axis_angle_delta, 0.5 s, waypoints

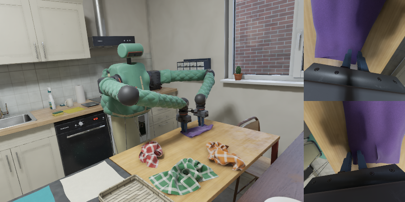R 563 109 144, 0 0 -100, 100 0 0, 18. L 588 280 144, 0 0 -100, -100 0 0, 18. Base. Camera 1498 -898 707, -77 60 -23, 63 78 -8

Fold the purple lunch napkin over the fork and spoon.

right position: 0.5 0.0 -0.2; rotation: 0.08 0.99 -0.12 0.1; gripper: 0.8
left position: 0.4 0.0 -0.2; rotation: -0.74 -0.67 -0.05 0.1; gripper: 0.7
